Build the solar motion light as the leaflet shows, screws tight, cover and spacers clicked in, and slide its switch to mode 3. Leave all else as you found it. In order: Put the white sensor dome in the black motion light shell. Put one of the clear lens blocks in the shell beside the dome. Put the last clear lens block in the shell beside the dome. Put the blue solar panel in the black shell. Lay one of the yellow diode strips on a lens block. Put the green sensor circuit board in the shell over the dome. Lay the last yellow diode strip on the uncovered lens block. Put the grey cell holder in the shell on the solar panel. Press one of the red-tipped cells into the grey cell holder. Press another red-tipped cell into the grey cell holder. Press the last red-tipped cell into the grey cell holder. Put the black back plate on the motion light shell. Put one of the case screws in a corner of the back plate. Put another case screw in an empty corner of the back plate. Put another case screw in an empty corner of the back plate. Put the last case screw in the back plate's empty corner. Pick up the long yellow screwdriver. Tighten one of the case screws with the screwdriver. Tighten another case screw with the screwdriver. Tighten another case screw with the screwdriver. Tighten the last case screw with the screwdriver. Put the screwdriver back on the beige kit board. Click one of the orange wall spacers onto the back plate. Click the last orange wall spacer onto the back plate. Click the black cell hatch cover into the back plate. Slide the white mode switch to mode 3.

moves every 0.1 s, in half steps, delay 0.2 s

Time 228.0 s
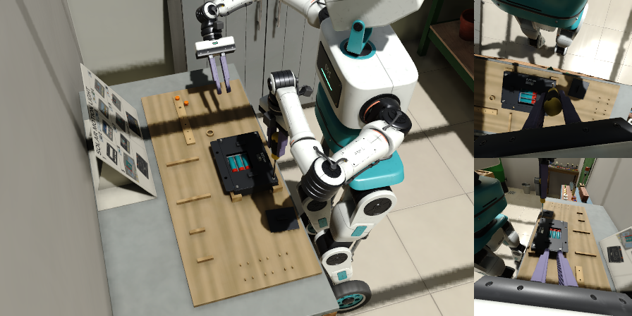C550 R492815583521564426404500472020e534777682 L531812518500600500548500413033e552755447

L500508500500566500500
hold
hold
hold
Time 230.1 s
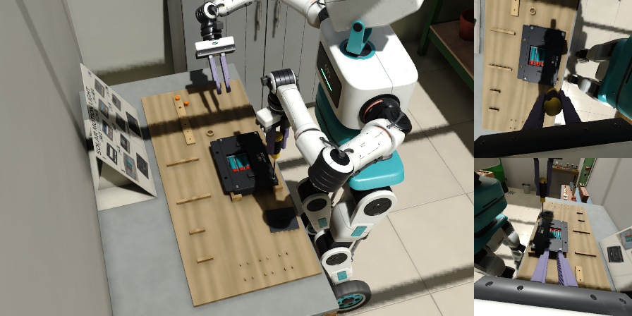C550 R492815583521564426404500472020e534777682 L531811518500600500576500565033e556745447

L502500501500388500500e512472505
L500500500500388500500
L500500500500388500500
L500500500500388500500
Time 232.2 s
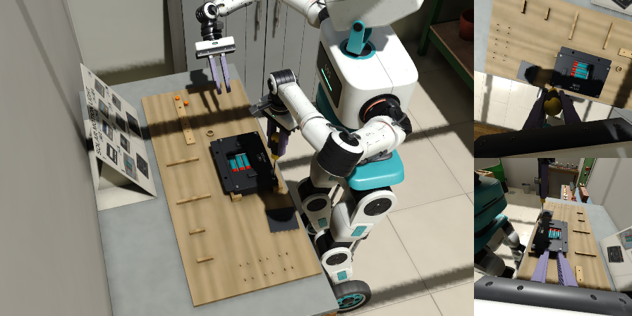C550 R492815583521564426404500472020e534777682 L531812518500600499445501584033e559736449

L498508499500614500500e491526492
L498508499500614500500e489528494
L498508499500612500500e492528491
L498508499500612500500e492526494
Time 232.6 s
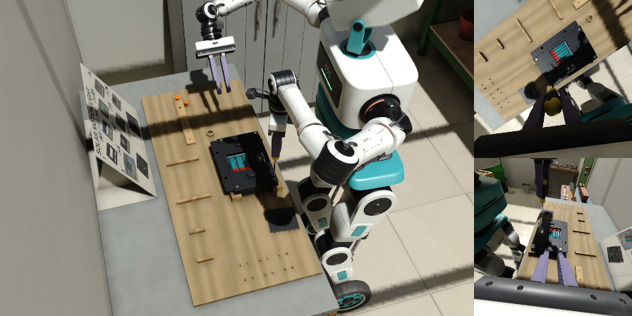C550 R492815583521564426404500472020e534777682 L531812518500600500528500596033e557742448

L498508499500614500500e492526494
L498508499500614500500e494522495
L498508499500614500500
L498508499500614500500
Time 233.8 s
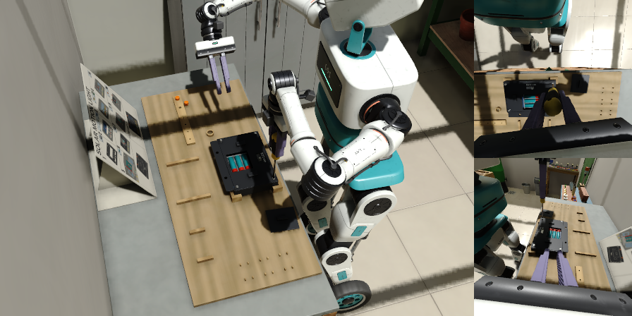C550 R492815583521564426404500472020e534777682 L531812518500600500529500404033e552755447

L498508499501524498500
hold
L500508500
hold
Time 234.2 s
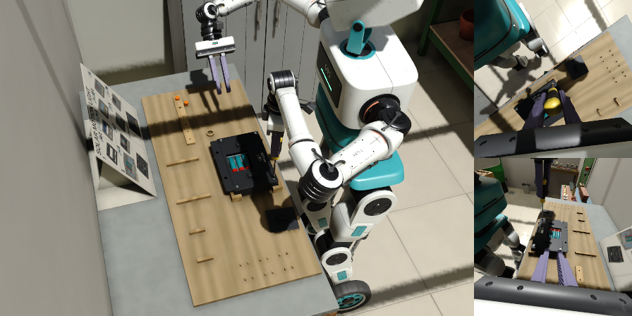C550 R492815583521564426404500472020e534777682 L531812518500600500479500402033e551757447

L500498500
L500492500502492501500
L500490500502452501500
L501496498500412500500
L500500500500394500500
L500500500500390500500e508476499
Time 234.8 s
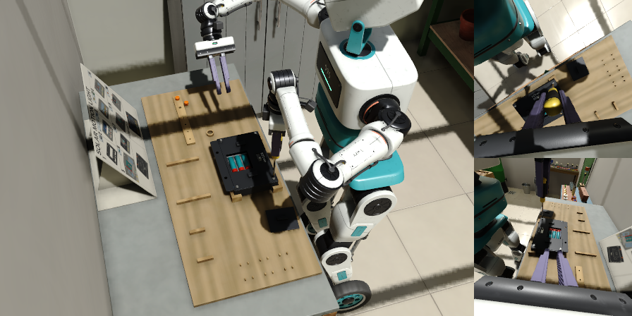C550 R492815583521564426404500472020e534777682 L531811518500600500495500400033e552757447

L500500500500388500500
L500498500500388500500
L500500500501388498500e508480499
L500500500500388500500
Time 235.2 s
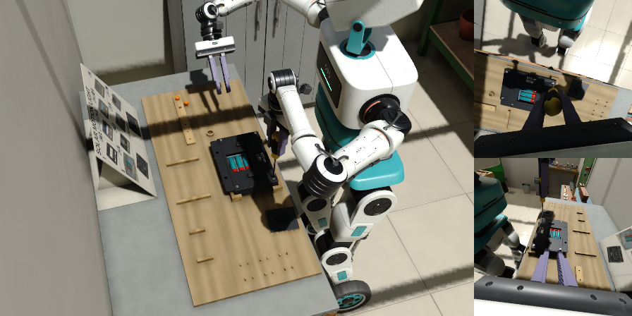C550 R492815583521564426404500472020e534777682 L531811518500600500571500429033e553752447

L500500500500390500500
L500500500502390501500e511480499
L500500500502388501500
L501498498500388500500
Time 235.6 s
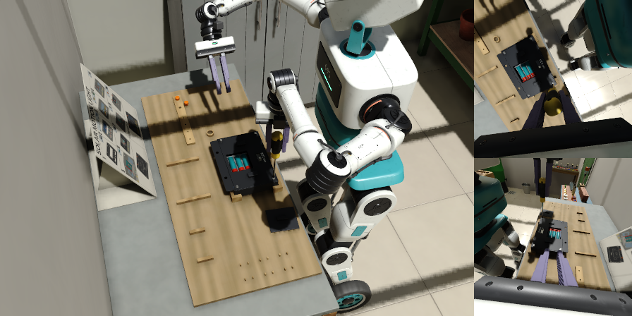C550 R492815583521564426404500472020e534777682 L531811518500600500600500507033e554748447

L501498498500388500500e509474508
L500500500500390500500
L502500501500390500500
L502500501500388500500e509472508
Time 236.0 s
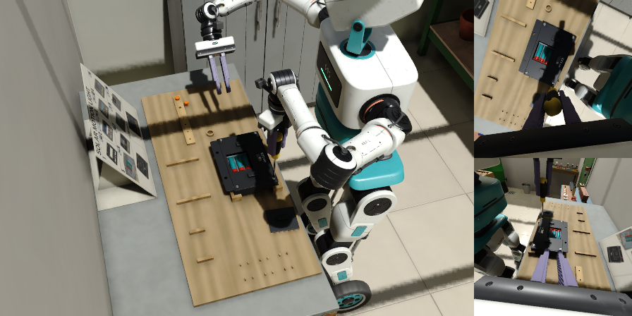C550 R492815583521564426404500472020e534777682 L531811518500600500560500580033e557743447

L500500500500388500500
L500498500500388500500
L500498500500390500500e512472510
L499500502500390500500
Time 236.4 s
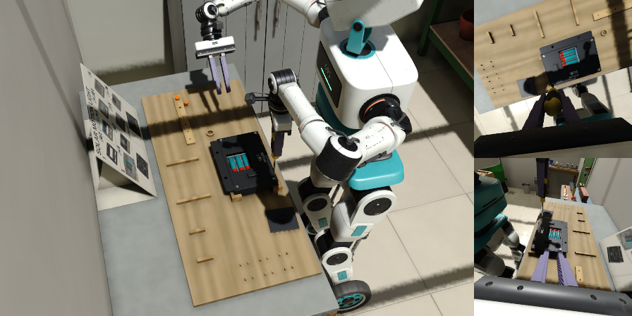C550 R492815583521564426404500472020e534777682 L531811518500600500479500598033e559737448

L499500502500388500500
L500500500500396500500
L500502500500436500500
L500506500500478500500
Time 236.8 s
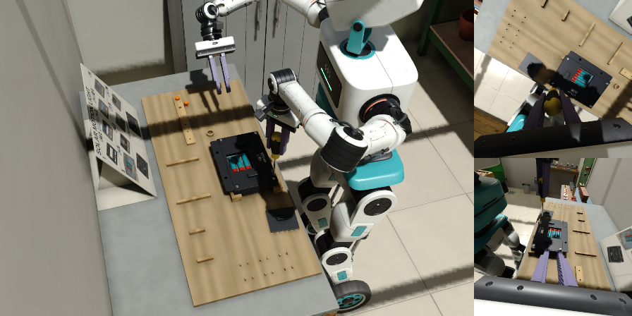C550 R492815583521564426404500472020e534777682 L531811518500600500412500548033e562732450

L500510500
L500510500
hold
hold
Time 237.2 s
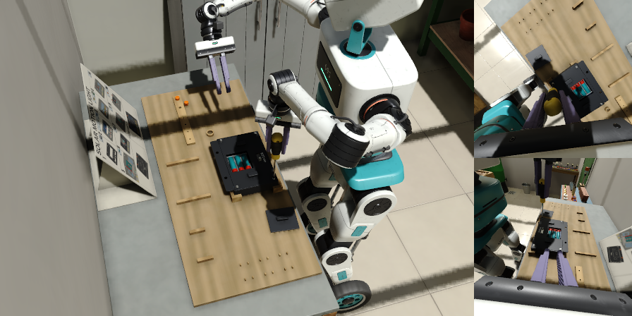C550 R492815583521564426404500472020e534777682 L531812518500600500402500521033e562730451

hold
L500508500500548500500e497510495
L500508500500596500500e490522490
L500508497501612498500e489530488
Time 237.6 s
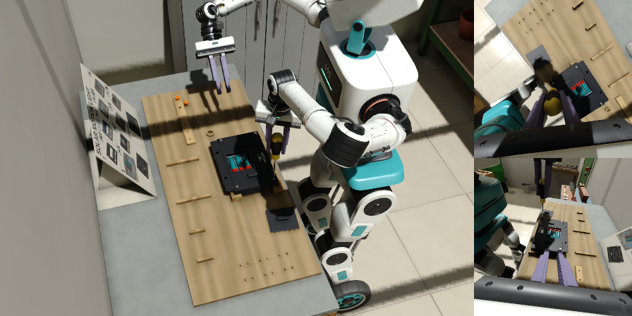C550 R492815583521564426404500472020e534777682 L531812518500600500403500526033e562730451

L500508497501614498500e490530487
L501508498502614501500e490532487
L500508500500612500500e488530490
L498508499500612500500e488528493
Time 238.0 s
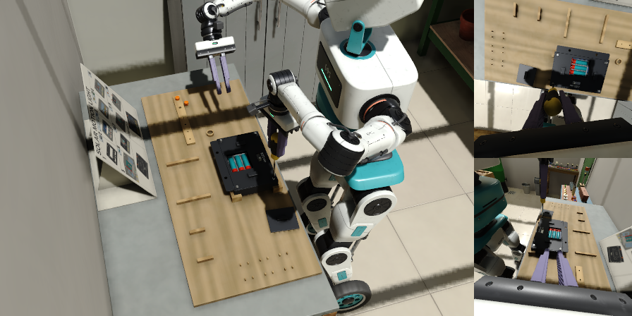C550 R492815583521564426404500472020e534777682 L531812518500600500446500584033e560735449

L498508499500614500500e489526494
L498508499502614501500e491528492
L498508499502614501500e493530489
L498508499500614500500e492526494
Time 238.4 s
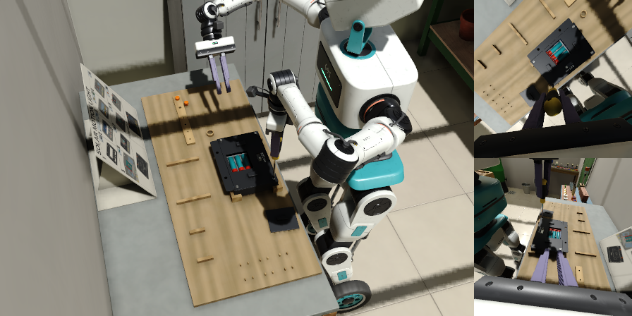C550 R492815583521564426404500472020e534777682 L531812518500600499538501593033e557740448

L498508499500614500500e491528495
L498508499500614500500e492526494
L498508499500614500500e492526494
L498508499500612500500e493524496
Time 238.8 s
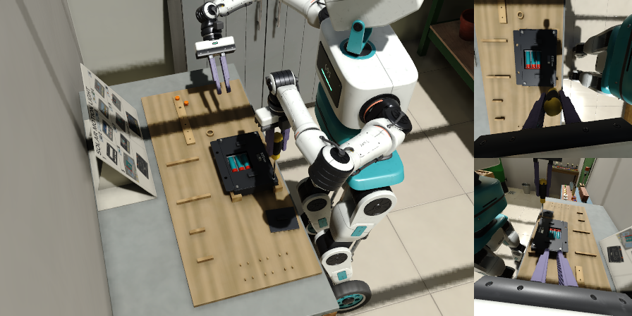C550 R492815583521564426404500472020e534777682 L531812518500600500595500532033e555746447

L500508500500612500500e493520499
L500508500500614500500e494524495
L500508500500614500500e494524495
L498508499500614500500e494522498
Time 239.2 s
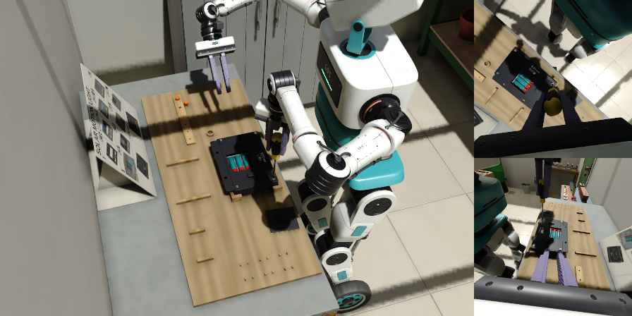C550 R492815583521564426404500472020e534777682 L531812518500600500587500450033e554750447

L499508502500614500500e493522499
L500508500500614500500e493524499
L500508500500606500500e494524498
L500508500500566500500e497516497
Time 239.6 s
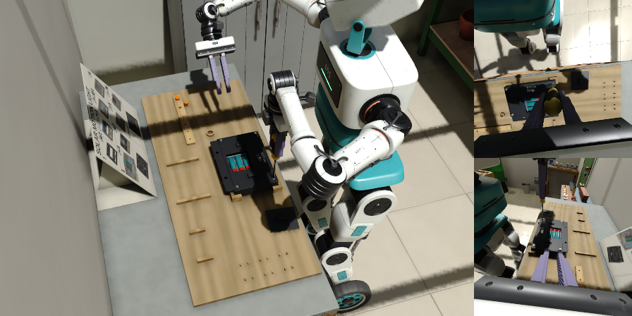C550 R492815583521564426404500472020e534777682 L531812518500600500519500402033e552754447

L500508500500524500500
hold
hold
L498498499
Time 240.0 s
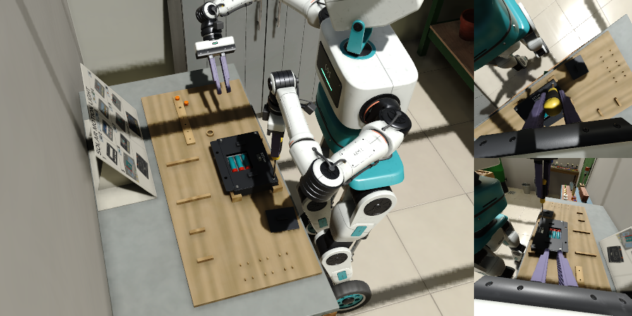C550 R492815583521564426404500472020e534777682 L531812518500600499479499402033e551756447

L498492499501494498500
L500490500500454500500
L500496500500410500500
L500500500500392500500e510476498
L500500500500388500500
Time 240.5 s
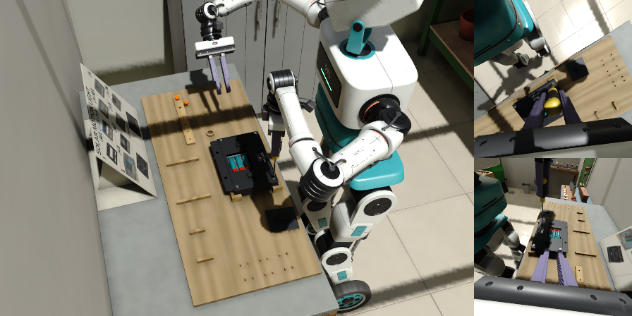C550 R492815583521564426404500472020e534777682 L531811518500600500494500400033e552755447

L500500500502388501500
L500500500502390501500
L500498500500390500500e509474502
L501500498500388500500
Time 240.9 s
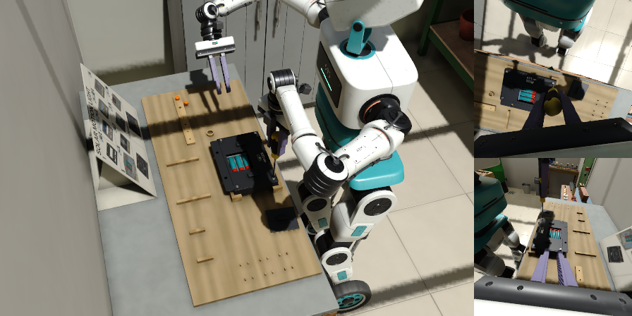C550 R492815583521564426404500472020e534777682 L531811518500600500571500429033e553751446

L500500500500388500500
L500500500500390500500
L500500500500390500500e509478502
L500498500500388500500
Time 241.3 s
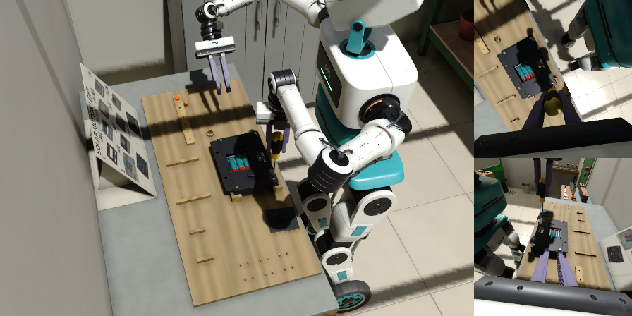C550 R492815583521564426404500472020e534777682 L531811518500600500600500507033e555746447

L502498501500388500500e511472506
L502500501500388500500
L500500500500388500500
L500500500500390500500
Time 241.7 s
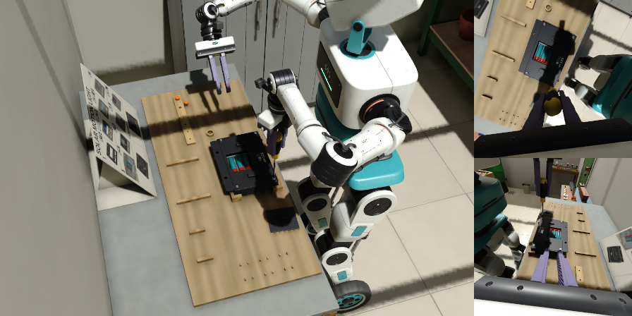C550 R492815583521564426404500472020e534777682 L531811518500600500568500573033e557741448

L500498500500390500500e512472507
L500500500500388500500
L500500500500388500500
L502500501500390500500e514470511
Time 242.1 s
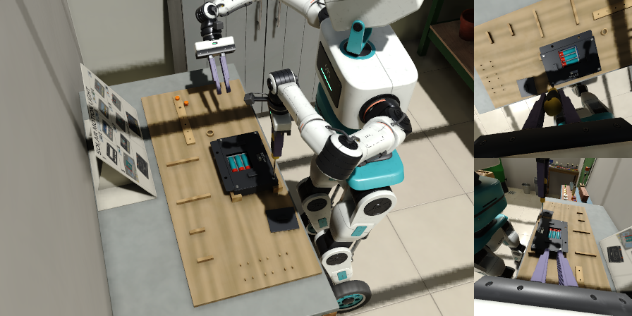C550 R492815583521564426404500472020e534777682 L531811518500600500479500598033e560736449

L500498500499388502500
L500498500500396500500
L500504500500436500500
L500508500
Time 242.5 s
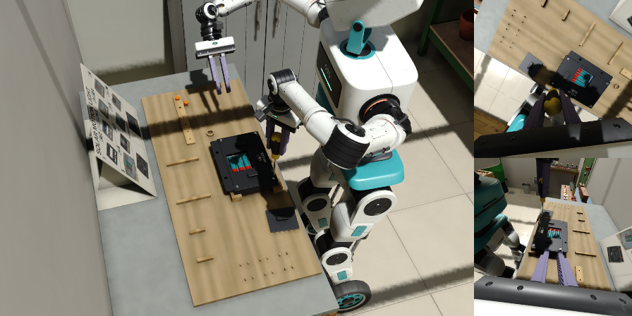C550 R492815583521564426404500472020e534777682 L531811518500600500412500548033e563730451

L500508500
L500508500500500500500
L500508500
hold
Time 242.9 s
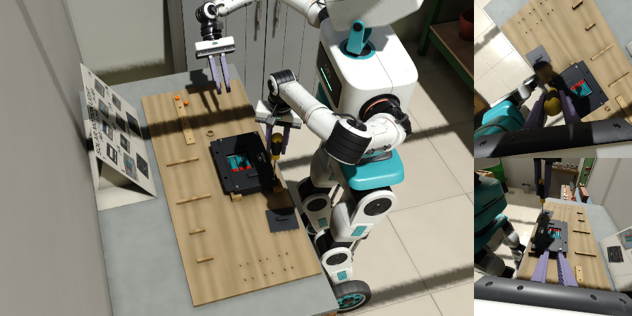C550 R492815583521564426404500472020e534777682 L531812518500600500402500522033e563728452

hold
L498508499500530500500
L500508500500558500500
L498508499500568500500
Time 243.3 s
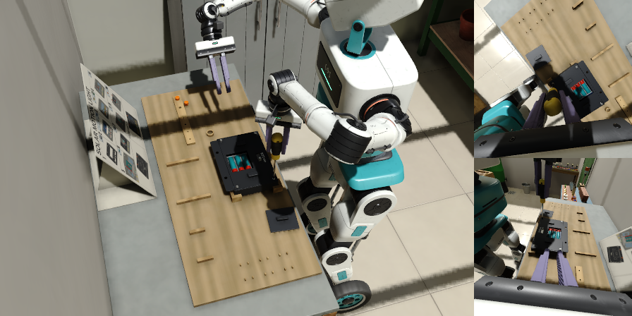C550 R492815583521564426404500472020e534777682 L531812518500600500403500524033e563728452

L498508499501570498500
L500508497503570500500e496520489
L501508498502570501500e496514492
L500508500500570500500e492516494
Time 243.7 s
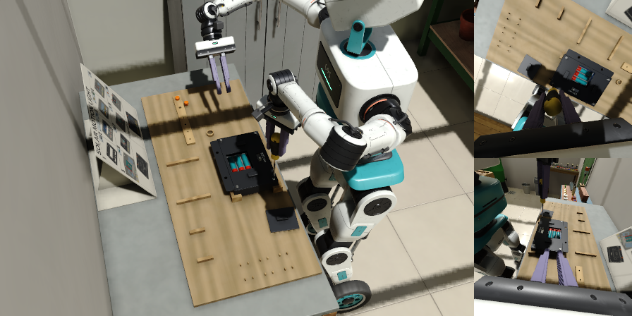C550 R492815583521564426404500472020e534777682 L531812518501600500427501568033e561732450

L500508500500570500500
L500508500500570500500
L500508500502572501500
L498508499502572501500
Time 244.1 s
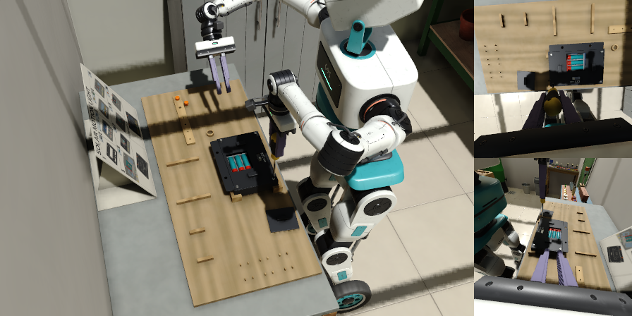C550 R492815583521564426404500472020e534777682 L531812518500600499470501596033e560735449

L498508499500572500500
L498508499500572500500e495514496
L498508499500568500500
L498508499502552501500
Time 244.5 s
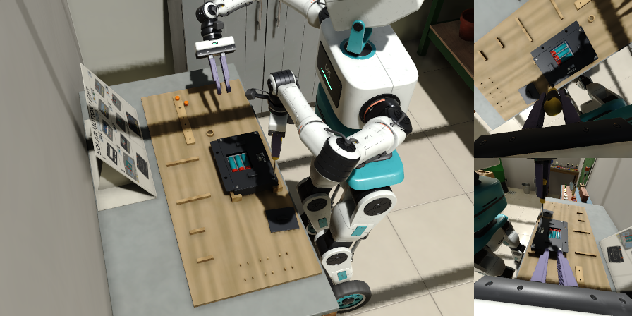C550 R492815583521564426404500472020e534777682 L531812518500600499522500598033e558739448

L498508499502536501500
L500508500500530500500
L500508500500530500500
L500508500500528500500
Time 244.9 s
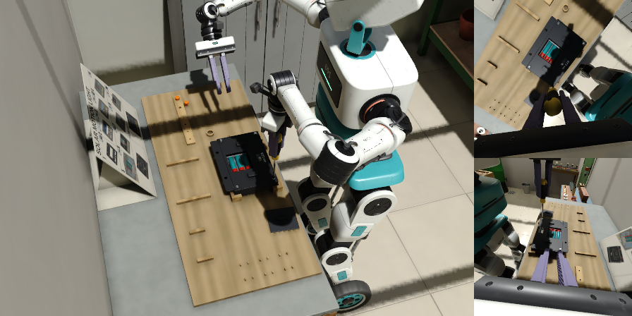C550 R492815583521564426404500472020e534777682 L531812518500600500552500586033e558741448

L500508500500528500500
L500508500502528501500
L500508500502528501500
L500508500500530500500
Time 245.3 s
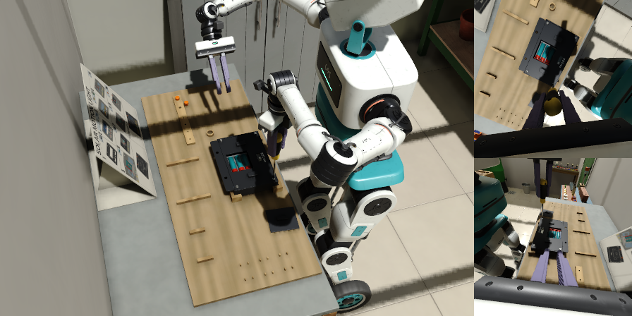C550 R492815583521564426404500472020e534777682 L531812518500600500566500575033e557742448

L498508499500530500500
L498508499500528500500
L500500500500494500500
hold
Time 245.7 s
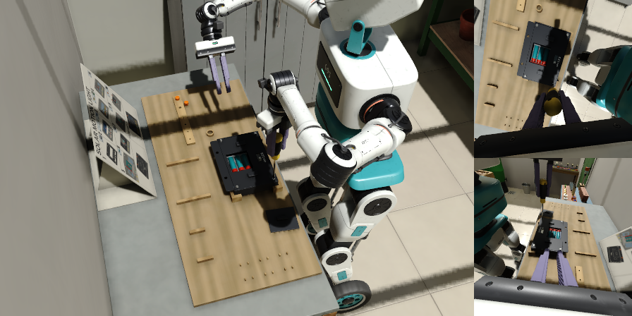C550 R492815583521564426404500472020e534777682 L531812518500600500578500563033e556743447

hold
hold
hold
L500496500
L500492500
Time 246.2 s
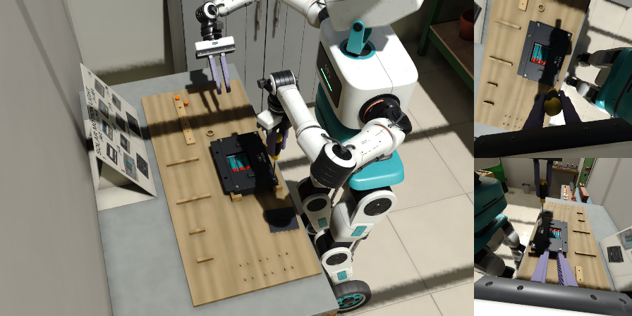C550 R492815583521564426404500472020e534777682 L531812518500600500575500566033e556743447

L499484502500496500500
L499478504500490500500
L493482521500470500500
L488490540500448500500
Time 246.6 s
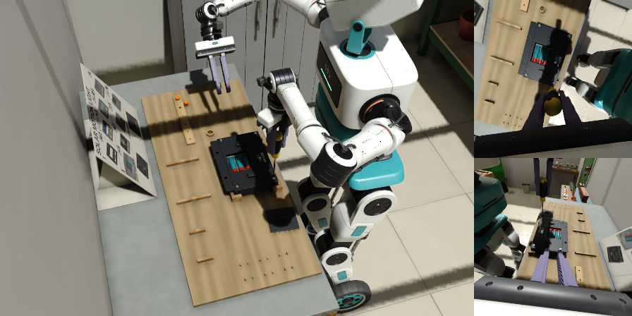C550 R492815583521564426404500472020e534777682 L531810518500600500573500568033e557743447

L486496558500426500500e472462552
L481496570502410501500e471458567
L479498576502402501500e472460572
L479500576500402500500e475462578
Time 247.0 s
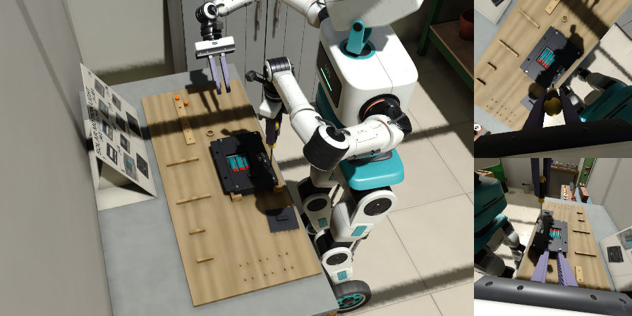C550 R492815583521564427404500472020e534777682 L528807528501600500536500593033e552737455

L482498576500402500500
L482498576502400501500
L480498574500400503500
L480498574502402501500
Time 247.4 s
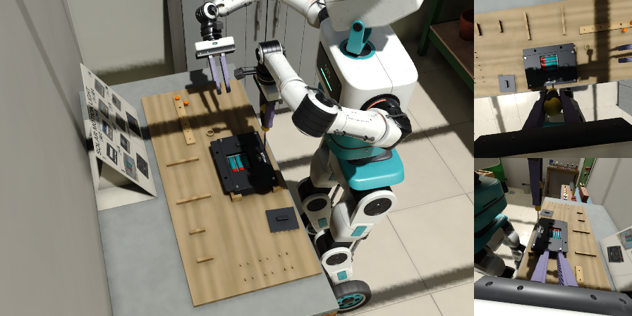C550 R492815583521564427404500472020e534777682 L524807545501600500462501592033e547728472

L482500573502406501500
L482500566500416500500
L489502545500442500500
L494506523502468501500
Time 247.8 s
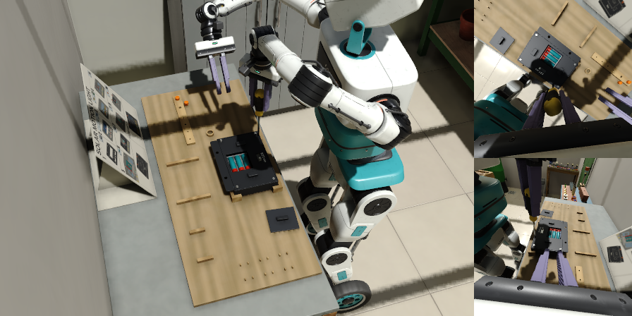C550 R492815583521564427404500472020e534777682 L519807561500600500410500543033e545722491

L496508507502488501500
L500508500
L501506498500500500500
hold
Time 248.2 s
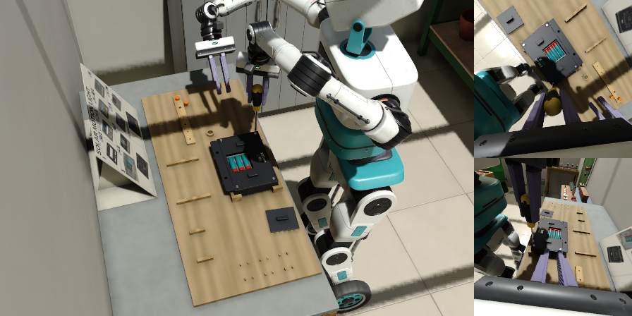C550 R492815583521564427404500472020e534777682 L518809566500600500402500522033e545721499

L500500500
hold
L500500500
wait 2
L500504500
L497508500
L497508500
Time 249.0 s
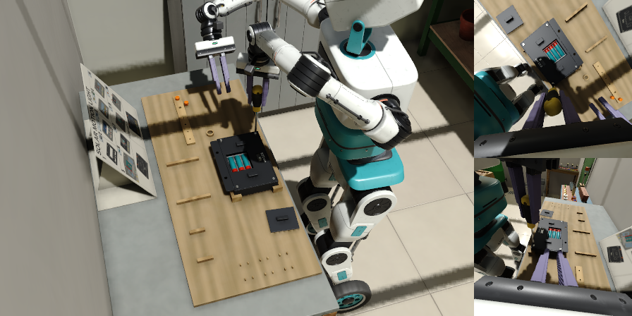C550 R492815583521564426404500472020e534777682 L518809566500600500402500522033e545721499

L500508500
L502510501
L500510500
hold
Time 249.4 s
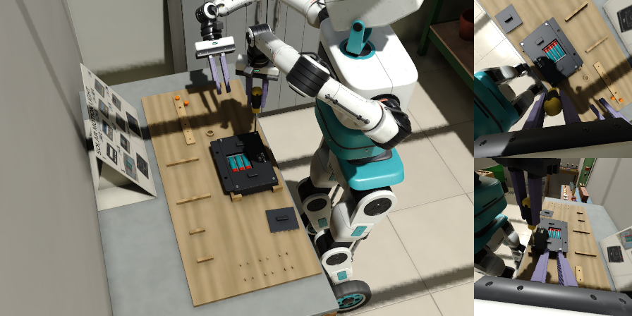C550 R492815583521564426404500472020e534777682 L518811566500600500402500522033e544722499

hold
L500508500500548500500
L500508500500594500500
L501508498500610500500
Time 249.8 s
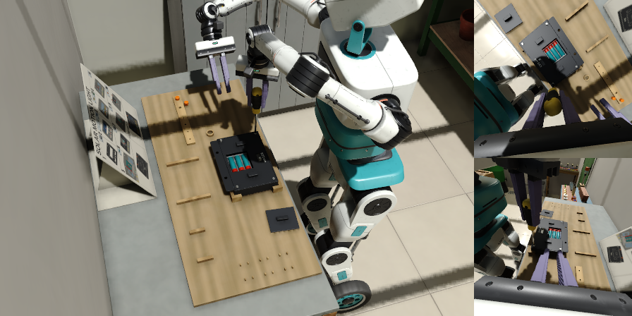C550 R492815583521564426404500472020e534777682 L518811566500600500404500527033e544722499

L500508497500612500500
L500508497500614500500
L498508499500614500500
L498508499500612500500e484532492
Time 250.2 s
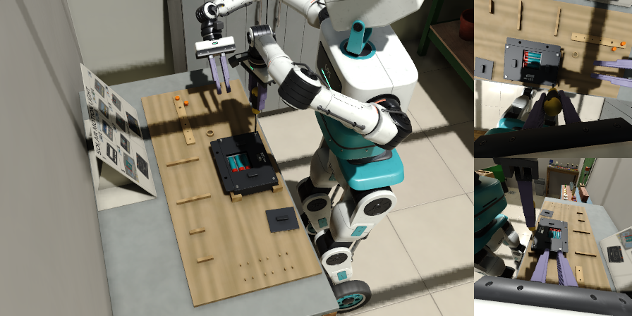C550 R492815583521564426404500472020e534777682 L518811566500600500455500589033e539729496

L498508499498612499500e485530493
L498508499500614500500e484532492
L498508499500614500500e485532493
L498508499500612500500e487532494
